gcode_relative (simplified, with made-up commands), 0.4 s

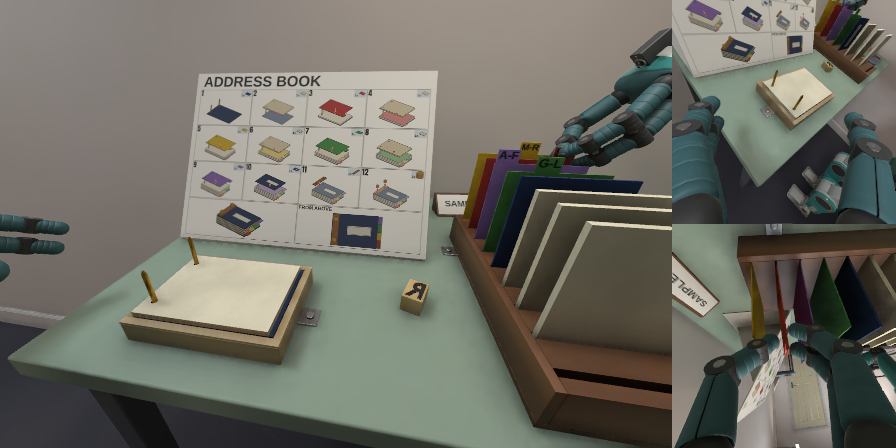R 570 -255 164, -5 65 -76, -100 1 7, 10, tips 0 -14 146, 12 13 147, -12 13 147. L 362 315 107, 52 -73 -43, -71 -66 26, 126, tips 0 75 145, 12 -74 147, -12 -74 147. Base. Head 6 27. Camera 197 10 232, 89 10 -45, 11 -99 0

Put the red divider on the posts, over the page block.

T1 G91 G1 X0.0 Y0.0 Z0.0 A0.0 B0.0 C0.0 S0.0
T1 M100 (thumb) 0.0 7.0 -0.9
T1 M100 (index) 0.0 -6.6 -0.8
T1 M100 (middle) 0.0 -6.5 -0.2
